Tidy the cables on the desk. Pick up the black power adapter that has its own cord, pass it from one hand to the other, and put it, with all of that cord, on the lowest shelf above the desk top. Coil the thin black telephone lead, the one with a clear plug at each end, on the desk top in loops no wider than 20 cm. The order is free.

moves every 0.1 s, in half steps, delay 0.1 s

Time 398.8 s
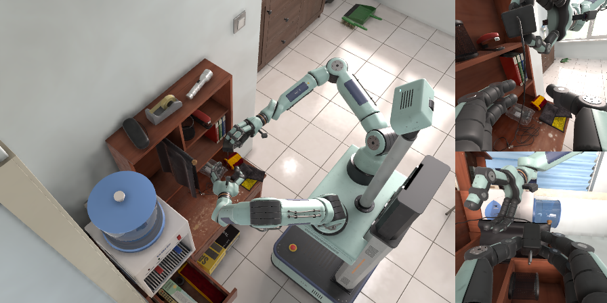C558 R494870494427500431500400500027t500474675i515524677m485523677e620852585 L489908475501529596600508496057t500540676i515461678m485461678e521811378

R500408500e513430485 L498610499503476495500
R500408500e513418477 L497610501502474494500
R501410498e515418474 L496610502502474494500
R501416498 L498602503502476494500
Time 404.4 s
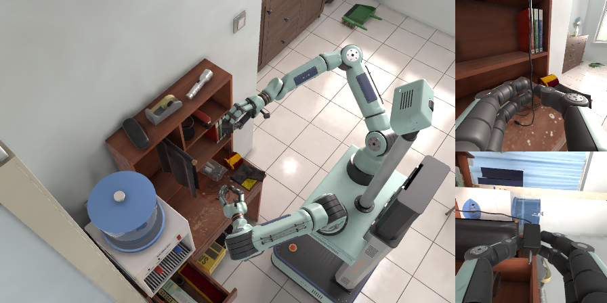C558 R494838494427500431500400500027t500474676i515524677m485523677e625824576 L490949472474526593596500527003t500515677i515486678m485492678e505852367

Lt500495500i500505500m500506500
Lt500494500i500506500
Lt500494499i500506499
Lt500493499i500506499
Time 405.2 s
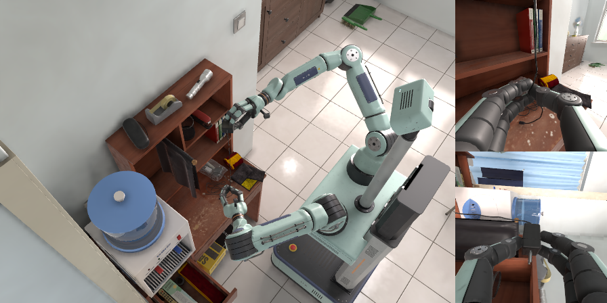C558 R494838494427500431500400500027t500474676i515524677m485523677e625824576 L490949472474526593596500527000t500505676i515497677m485497678e505852367

Lt500478488i500515492m500519490
hold
hold
hold
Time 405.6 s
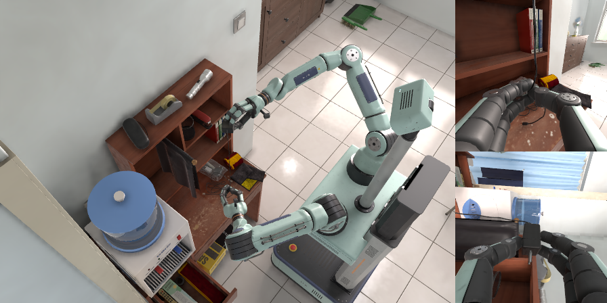C558 R494838494427500431500400500027t500474676i515524677m485523677e625824576 L490949472474526593596500527000t500504675i515497677m485497678e505852367

hold
Ri500478492
hold
hold
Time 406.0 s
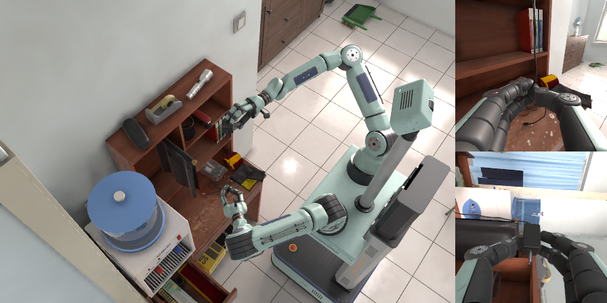C558 R494838494427500431500400500027t500474676i515524677m485523677e625824576 L490949472474526593596500527000t500504675i515497677m485497678e505852367

hold
hold
hold
hold
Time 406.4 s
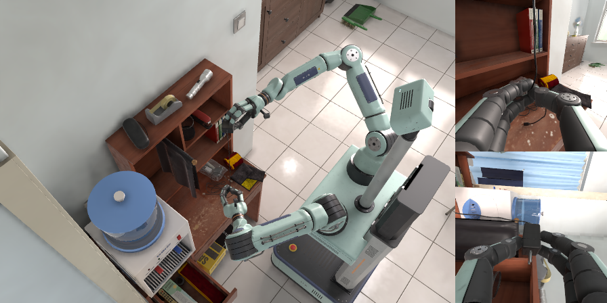C558 R494838494427500431500400500027t500474676i515524677m485523677e625824576 L490949472474526593596500527000t500504675i515497677m485497678e505852367

Re498504503
Re497520512
R500500500e496532517
Re496534517
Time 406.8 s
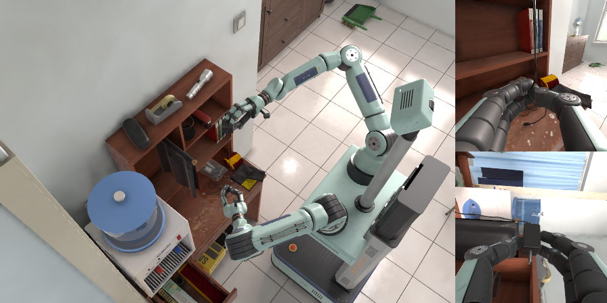C558 R494838494427500431500400500027t500474676i515524677m485523677e625827578 L490949472474526593596500527000t500504675i515497677m485497678e505852367

R500498500e494532515
Re495530514
Re495528511
Re496524509
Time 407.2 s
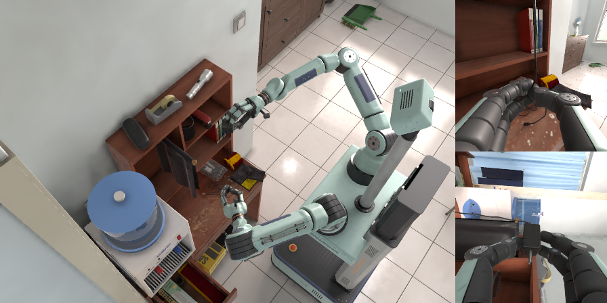C558 R494838494427500431500400500027t500474676i515524677m485523677e624833580 L490949472474526593596500527000t500504675i515497677m485497678e505852367

Re496522509
Re497520508
Re496520507
Re494520506
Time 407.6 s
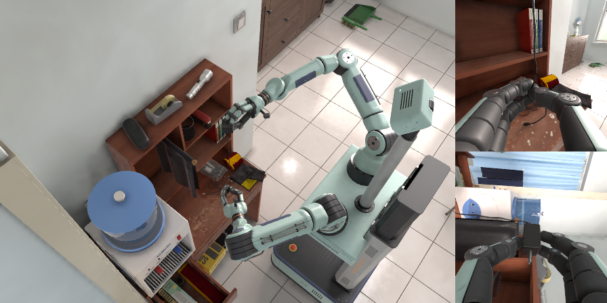C558 R494838494427500431500400500027t500474676i515524677m485523677e623838582 L490949472474526593596500527000t500504675i515497677m485497678e505852367

hold
Re497516505
hold
Re497518505
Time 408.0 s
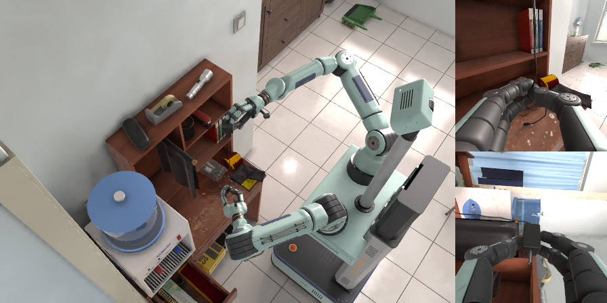C558 R494838494427500431500400500027t500474676i515524677m485523677e623841583 L490949472474526593596500527000t500504675i515497677m485497678e505852367

hold
Re497516505
hold
Re495518504
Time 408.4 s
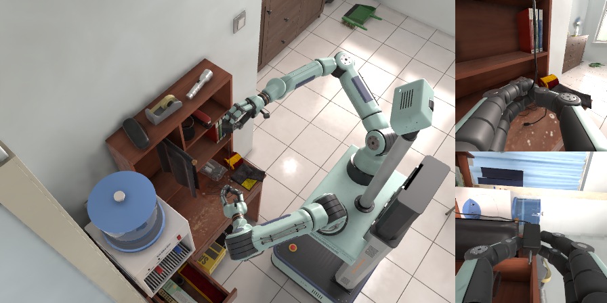C558 R494838494427500431500400500027t500474676i515524677m485523677e622843584 L490949472474526593596500527000t500504675i515497677m485497678e505852367

hold
Re496514502
hold
Re498514503
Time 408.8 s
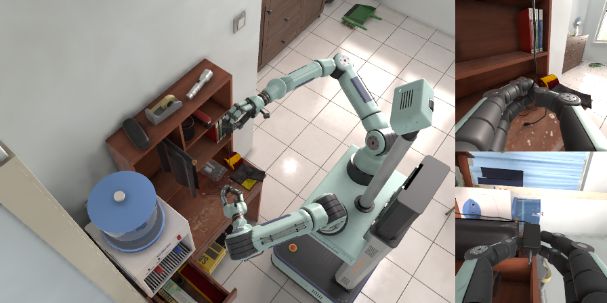C558 R494838494427500431500400500027t500474676i515524677m485523677e622846584 L490949472474526593596500527000t500504675i515497677m485497678e505852367

Re495520504
hold
Re496516502
hold
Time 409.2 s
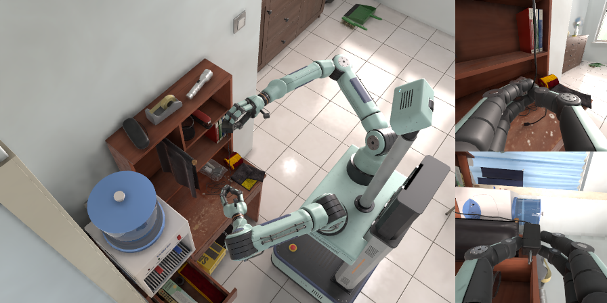C558 R494838494427500431500400500027t500474676i515524677m485523677e621850585 L490949472474526593596500527000t500504675i515497677m485497678e505852367

Re498516503
Re493520503
hold
Re496518502
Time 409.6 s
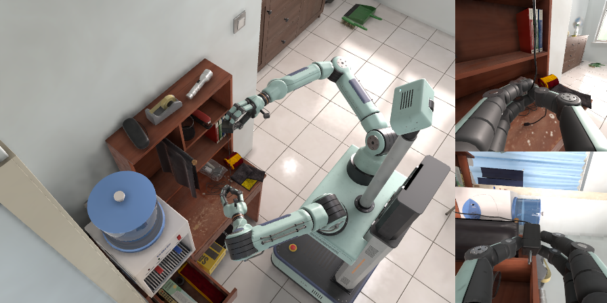C558 R494838494427500431500400500027t500474676i515524677m485523677e620853586 L490949472474526593596500527000t500504675i515497677m485497678e505852367

Re492528502
hold
Re496522502
R500504500498502499500t500525491i500477491 L499498497500498500500
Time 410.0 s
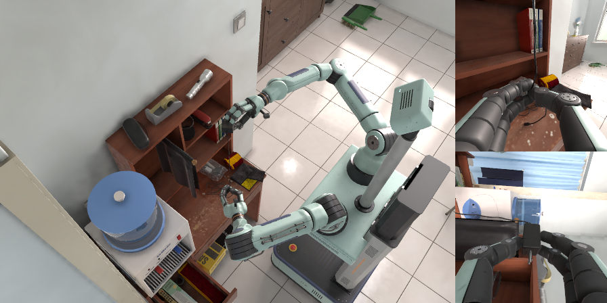C558 R494838494427500431500400500027t500474676i515524677m485523677e619857586 L490949472474526593596500527000t500504675i515497677m485497678e505852367

R499510502494504498500 L498496496
R498522503489508495500 L494492491502496501500
R497532505482512490500 L491490489502496501500
R495542504478516490500 L488486485503494499500
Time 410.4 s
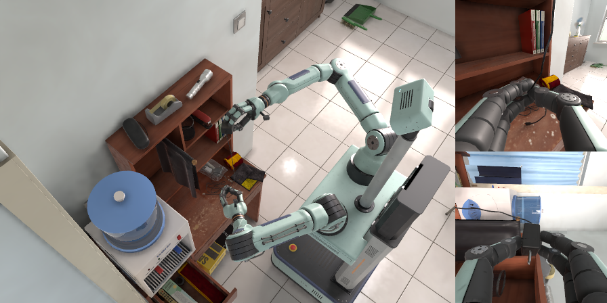C558 R493842494424497436496400508027t500473676i515523677m485522677e621854586 L489948470472525593596501529000t500504675i515497677m485497678e506851366

R494548506475520488500e515422486 L487484484503492499500
R494552508473520486500e506422477 L486484481502492501500
R493554510473522486500e496442478 L485482480503492502500
R493554510473522486500e486468481 L486482481503492502500
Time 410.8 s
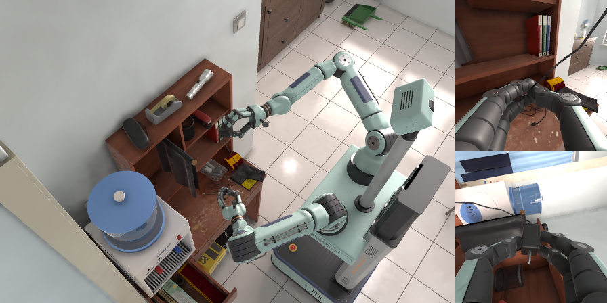C558 R491853496415493448490405529027t500473676i515523677m485522677e622841583 L486944466466523591594500534000t500504675i515497677m485497678e508849363

R493554510473522486500 L486482481504492501500
R493554510473522486500 L485482480504492501500
R492554509474522485500 L485482480502492501500
R491554506474522485500 L485482483502492501500
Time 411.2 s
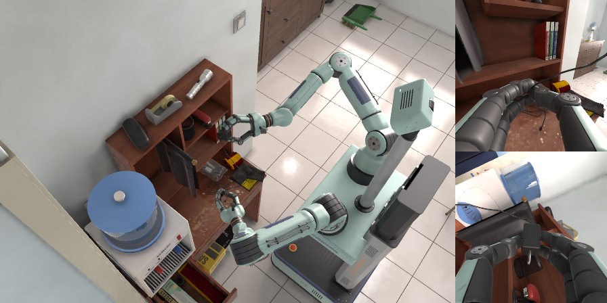C558 R490865499407494464487414549027t500473676i515523677m485522677e617841580 L482940462461521590592500540000t500504675i515497677m485497678e510846361

R493554507473522486500 L485480483503492502500
R493554507473522486500 L485482480504492501500
R493554507473522486500 L485482480504492501500
R492552504471522485500 L488480485503492502500
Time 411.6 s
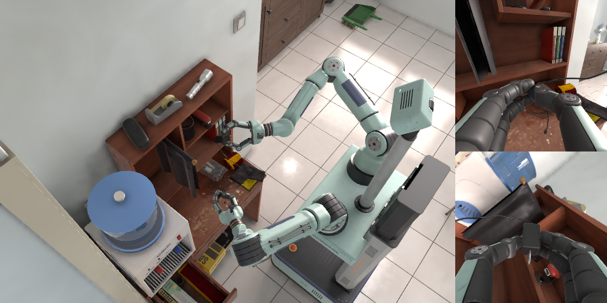C558 R488877501402498480488427567027t500473676i515523677m485522677e610849579 L479936458456518588589500545000t500504675i515497677m485497678e512843359

R491552506471522485500 L491478489503494502500
R492552509473522486500t500526489i500479491 L492476494503494502500
R492552509473522486500 L494474498503494502500
R493552507473522486500 L496472502503496502500
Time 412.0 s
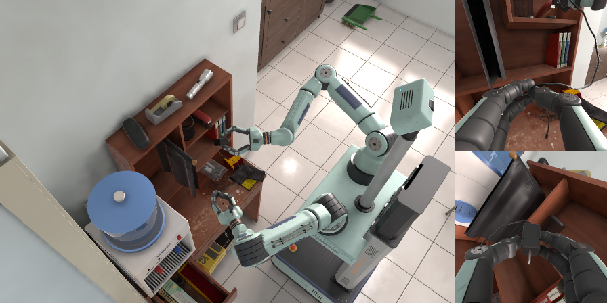C558 R486888503400505495493444582027t500473676i515523677m485522677e604860577 L477931457451516586587500549000t500504675i515497677m485497678e514840358

R493552507473522486500 L498470503503498502500
R490552508471522485500e474560485 L498468506503496502500
R490552508471522485500e474564485 L500468507503496502500
R492552509473522486500 L500470507503498502500
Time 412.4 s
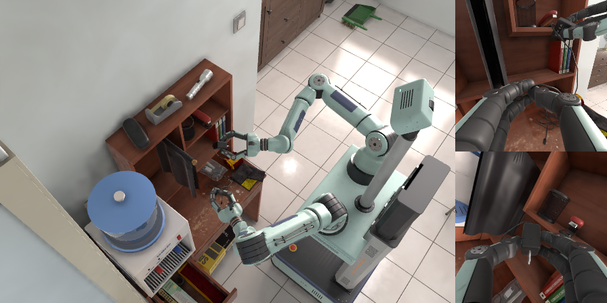C558 R484900505402516509502463593027t500473676i515523677m485522677e598873573 L476925458449513585586500551000t500504675i515497677m485497678e515836359

R493552507473522486500 L498470506505498503500
R492550509473522486500 L498468506506496502500
R492550509473522486500 L498470506504496501500e508486498
R489550509473522486500 L500470507503496502500
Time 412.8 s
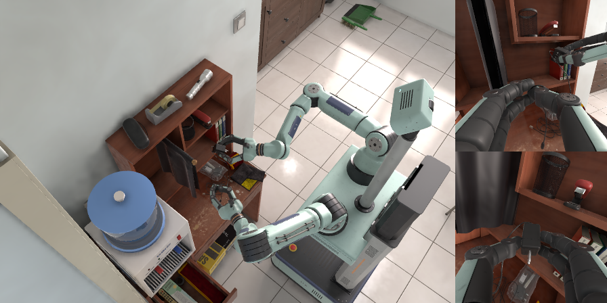C558 R482911507406529520515481597027t500473676i515523677m485522677e594884569 L476918459447510584585499553000t500504675i515497677m485497678e517832359

R489550509473522486500 L498470506503496502500
R480550515475522488500e484540474 L498474511503496502500
R469546525477522487500e482532473 L498476513503496502500
R452540535483522486500e475512469 L496478517503496502500
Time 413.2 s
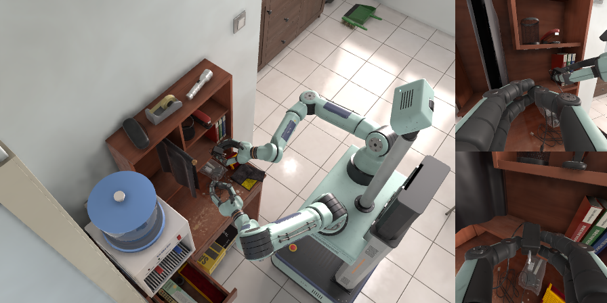C558 R478922511414542528530497596027t500473676i515523677m485522677e590892564 L476913461444508583583500556000t500504675i515497677m485497678e518829361

R438532542487522487500e468500462 L494480520503496502500
R426528549492522487500e462496453 L493484524502496501500
R423526554493522486500t500529487i500480493e460488449 L494486527502496501500
R425524553493518486500e459488446 L494486527502496501500
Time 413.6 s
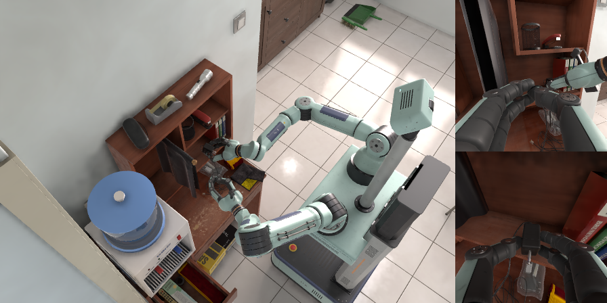C558 R463930521424554538545500589027t500474676i515523677m485522677e582891554 L474909466442506581581500558000t500504675i515497677m485497678e516828364

R435524550491514484500 L495486525502496501500
R450526541491510484500 L495484525502496501500
R464524531493506486500 L494484527502496501500
R477522520495502489500 L493486524502496501500
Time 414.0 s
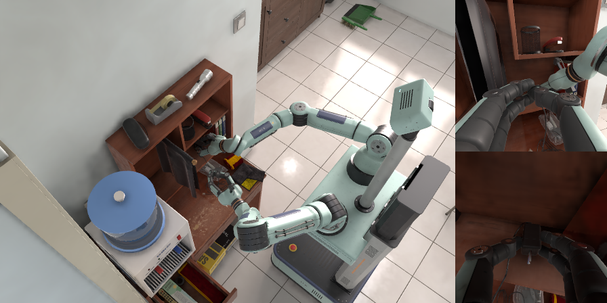C558 R452936530435564540553500585026t500474676i515524677m485522677e576888544 L473906471439504580580499561000t500504675i515497677m485497678e514828368

R485520514496500495500 L495490521500496500500
R494516508497498498500 L497492515500496500500
R499508504 L499494509
L499496504
